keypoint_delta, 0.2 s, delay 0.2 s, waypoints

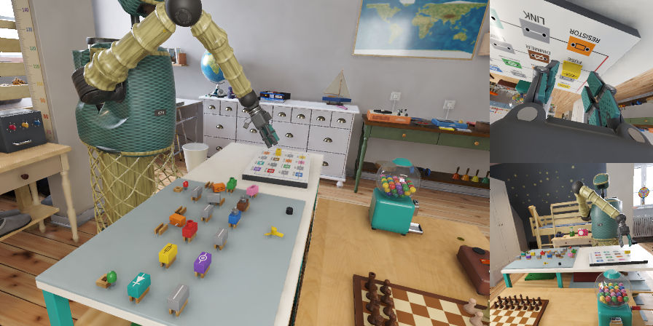R 146 356 1295, 55 83 -12, 23 -1 97, 52. Base. Camera 441, 2 34 94, 100 -5 0

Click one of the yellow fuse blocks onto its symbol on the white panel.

R494487502501500499502499499 B500500499
